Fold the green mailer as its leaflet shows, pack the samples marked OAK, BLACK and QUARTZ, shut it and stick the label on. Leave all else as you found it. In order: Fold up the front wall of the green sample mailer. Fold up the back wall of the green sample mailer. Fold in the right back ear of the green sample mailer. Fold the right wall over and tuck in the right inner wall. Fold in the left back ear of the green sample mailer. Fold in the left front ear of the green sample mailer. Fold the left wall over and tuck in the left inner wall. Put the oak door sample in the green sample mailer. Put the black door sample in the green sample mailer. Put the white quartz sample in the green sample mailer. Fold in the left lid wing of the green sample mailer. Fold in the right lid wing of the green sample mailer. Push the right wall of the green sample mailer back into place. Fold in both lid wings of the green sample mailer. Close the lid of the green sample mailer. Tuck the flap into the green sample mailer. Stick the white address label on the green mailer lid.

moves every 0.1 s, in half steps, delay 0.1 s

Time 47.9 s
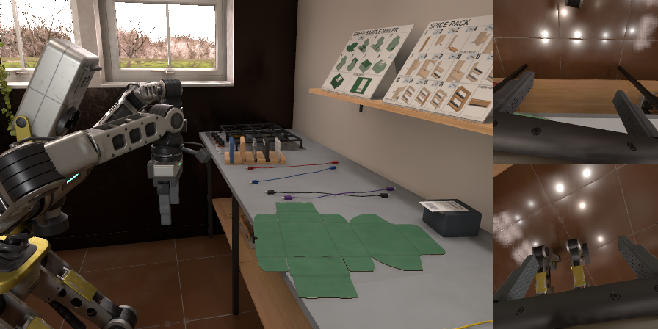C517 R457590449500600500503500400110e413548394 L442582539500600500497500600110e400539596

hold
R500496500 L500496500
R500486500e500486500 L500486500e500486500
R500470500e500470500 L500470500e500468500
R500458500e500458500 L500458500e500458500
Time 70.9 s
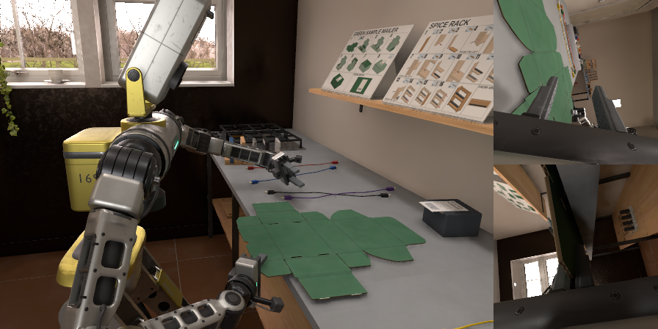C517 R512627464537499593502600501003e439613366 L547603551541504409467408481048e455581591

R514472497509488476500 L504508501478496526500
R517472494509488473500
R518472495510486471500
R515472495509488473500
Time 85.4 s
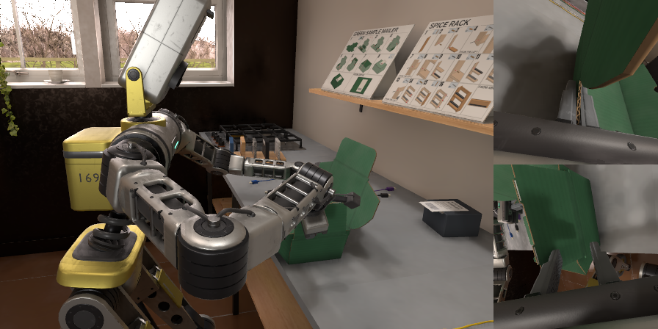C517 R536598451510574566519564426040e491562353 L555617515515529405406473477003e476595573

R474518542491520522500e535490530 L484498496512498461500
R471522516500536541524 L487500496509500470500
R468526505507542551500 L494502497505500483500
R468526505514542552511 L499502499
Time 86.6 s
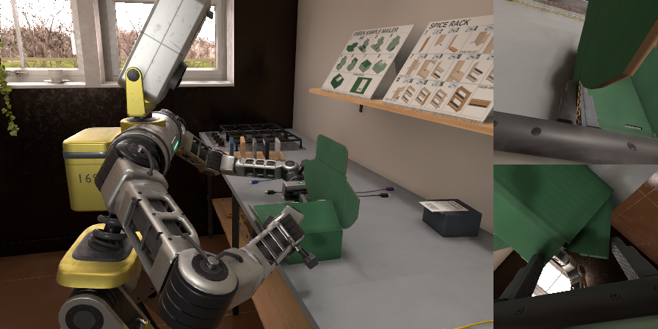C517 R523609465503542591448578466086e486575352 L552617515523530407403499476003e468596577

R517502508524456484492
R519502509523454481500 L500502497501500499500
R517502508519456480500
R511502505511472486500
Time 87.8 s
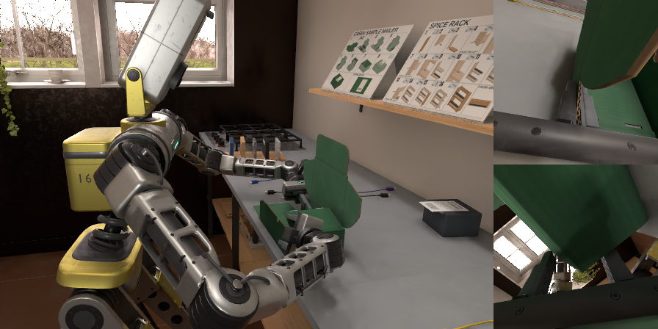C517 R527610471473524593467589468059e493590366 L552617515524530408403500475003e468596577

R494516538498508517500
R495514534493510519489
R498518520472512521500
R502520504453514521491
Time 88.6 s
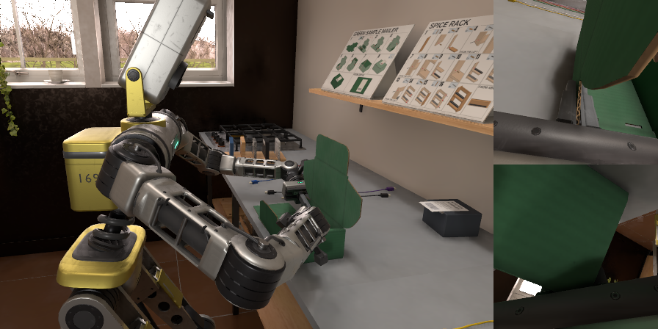C517 R525618477481557580434553447022e503578369 L552617515524530408403500475003e468596577

R504526476441518516500
R502526466441504507527
R502518460451482503500
R504506460463460498508
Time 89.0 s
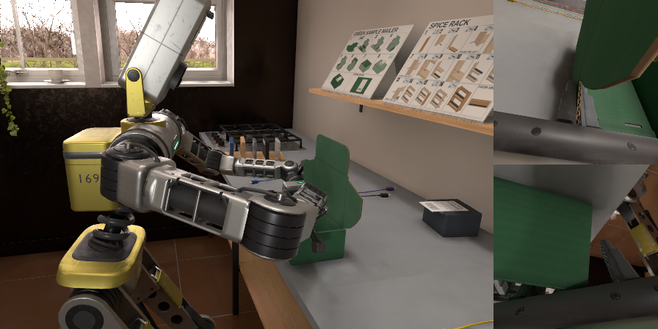C517 R526623472480584551426521436066e511563376 L552617515524530408403500475003e468596577

R509500467469450490500
R516498477470448483505
R524498484472448477500e521462553
R529498486475450474497
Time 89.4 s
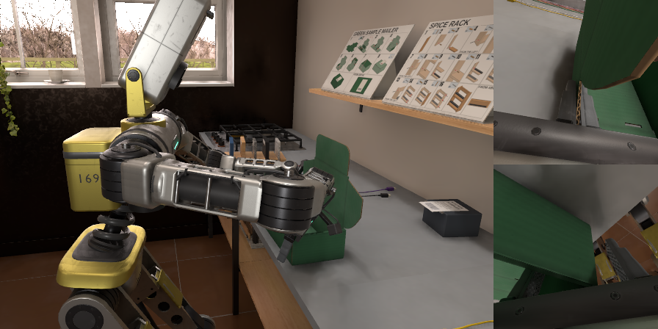C517 R529623465475595521456508411079e516558387 L552617514524530408403500475003e468596577

R534498490481452468500
R537500496488452464494
R540500502493452461500
R541502506496454458483
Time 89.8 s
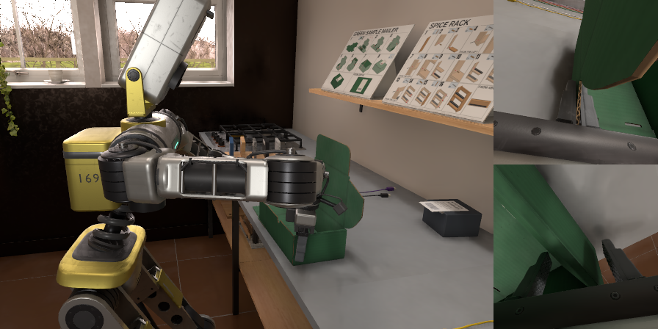C517 R536623464496600503493502400071e519551395 L552617515524530408403500475003e468596577

R546504513501458455500
R546506516504464455500
R529506513505478469500e498494496
R509508505504494484489e500498500
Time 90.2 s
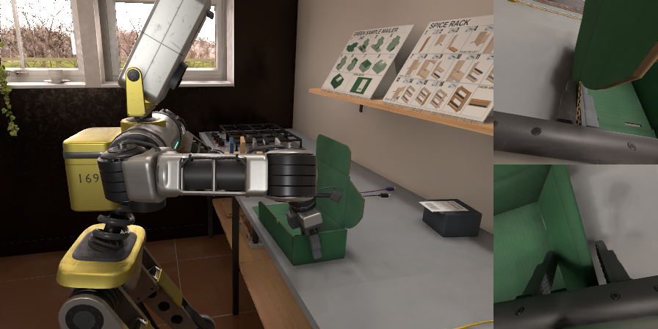C517 R545624466527596507524500403054e519549395 L552617515524530408403500475003e468596577

R501506496501500493500e498498493
R501502487500500497485
R501500487
R501496490500502500490
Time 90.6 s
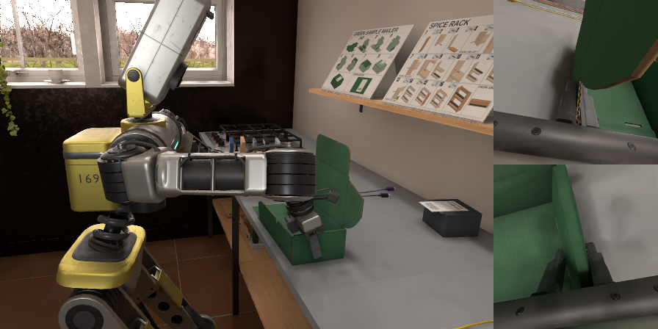C517 R546625465532594509525501403029e518548394 L552617515524530408403500475003e468596577

R501498487497502500490
R501498490497500500490
R498500493497500500490
R497500497497502500491
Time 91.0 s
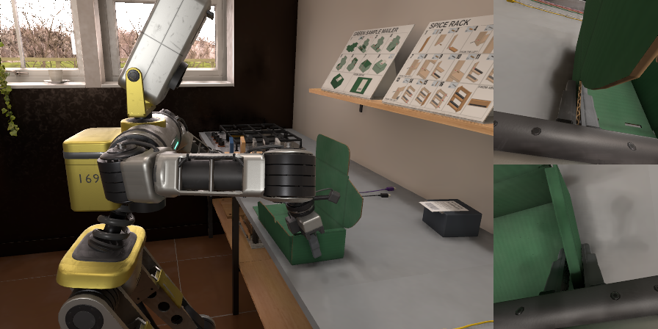C517 R546624464532594509525501403016e517548391 L552617514524530407403500475003e468597577

hold
hold
hold
R501512501
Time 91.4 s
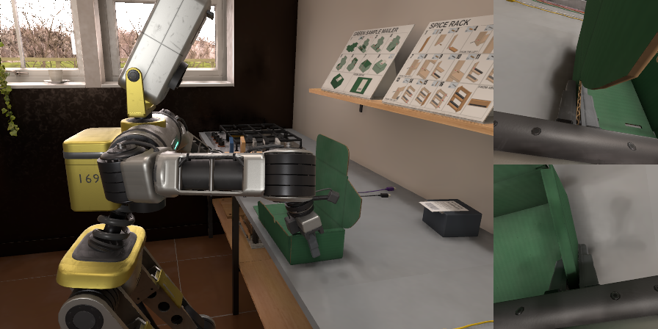C517 R545624463532595508524500403009e518548392 L552617515523530408403500476003e468597577

R501526501
R500536500500500500496
R499544499500500503508
R499544499
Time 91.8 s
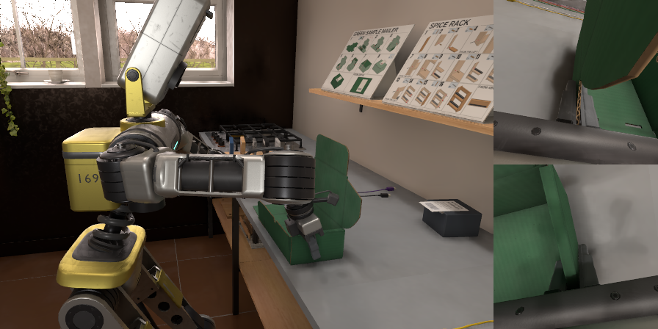C517 R546626463533594508525500403009e518549392 L552617515524530408403500475003e468596577

R499546499
R501536499
R501538499501502499510
R501542499
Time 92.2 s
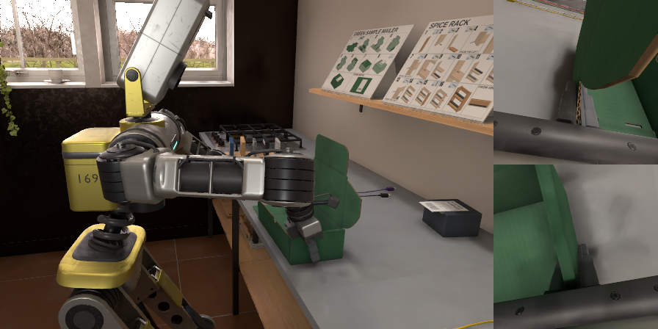C517 R545627463531595508525500403019e518550392 L551617515524530408403500475003e468596577

R503544497
hold
hold
hold
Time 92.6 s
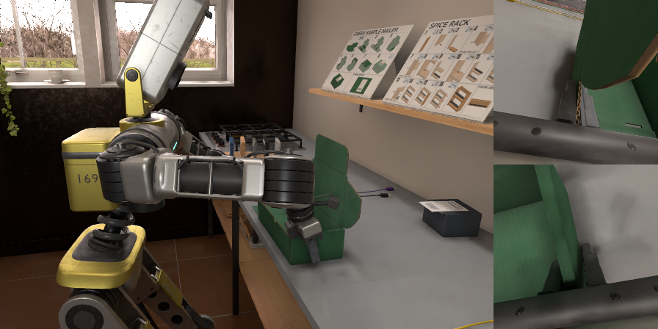C517 R545628464530595509525502403020e518551392 L551617515524530408403500475003e468597577

hold
R504542496
R504536496
R504526496
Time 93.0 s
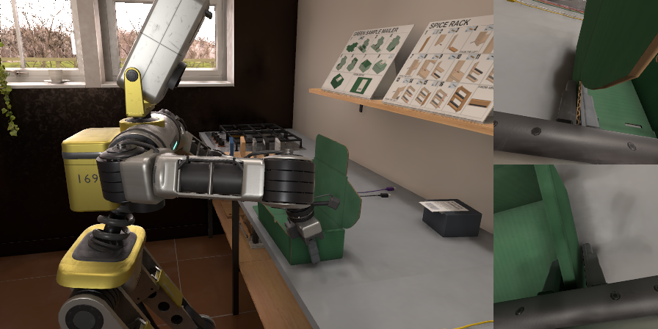C517 R545628464530595509525502403020e518551392 L551617515524530408403500475003e468597577

R504516496e502500507 L503502500501500501540
R504506496 L503502500501500501540
R503502497498500496500 L496492524500500500531
R503502500 L484476567
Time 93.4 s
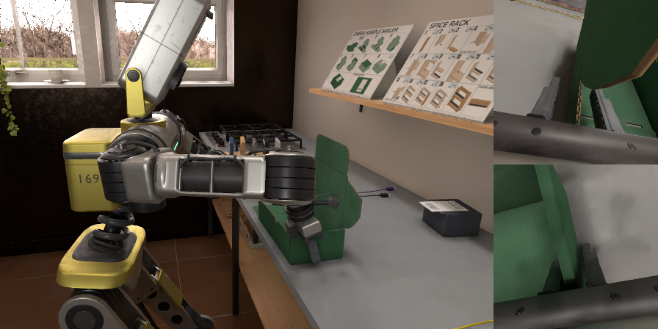C517 R545627463530595508525501403020e518550392 L551617515523531408403500475045e468596577

R503504500500500497487 L476468598
L475466605e474458536
L480474580
L490486537
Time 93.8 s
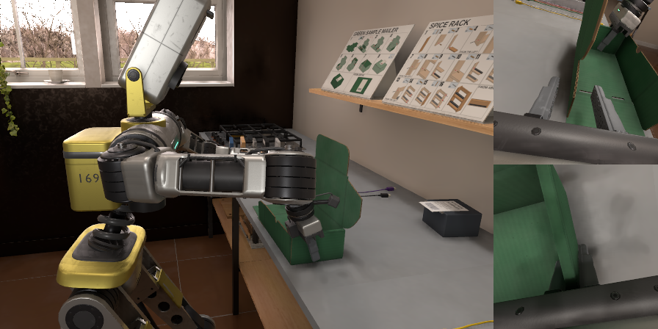C517 R545627463531595508525500403009e518549392 L547610535524531408403500475045e462590584

hold
hold
hold
L501502501
hold
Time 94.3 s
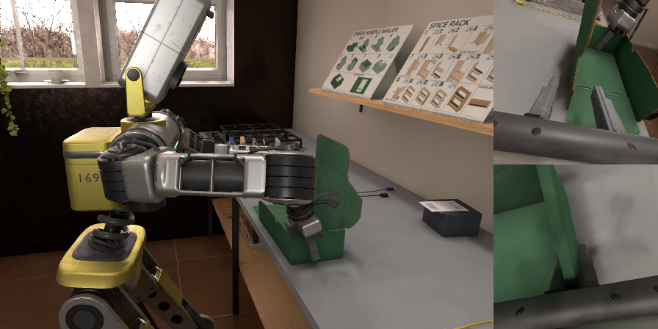C517 R545627463531595508525500403009e518549392 L546609538524531408403500475045e461588586

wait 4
L501502499
hold
L501502501
hold
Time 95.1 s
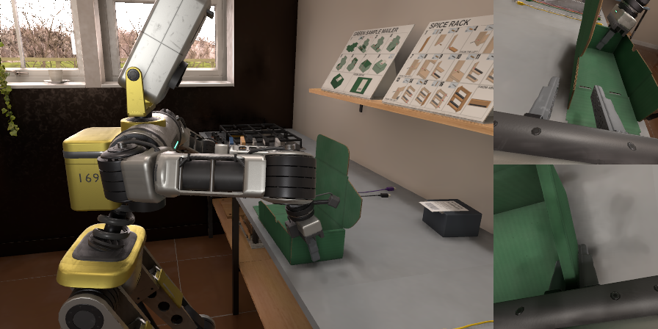C517 R545627463531595508525500403009e518549392 L546609538524531408403500475045e461588585

hold
L504502501520514470490
L507504504542528438481
L510502507549532428500
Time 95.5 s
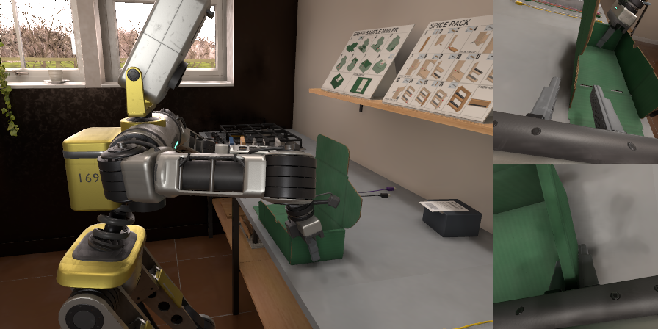C517 R545627463531595508525500403009e518549392 L546610538523534409403510479035e462588585

L512502508549532428490
L513502507549532428500
L513502507549532428492
L514500508547532426500
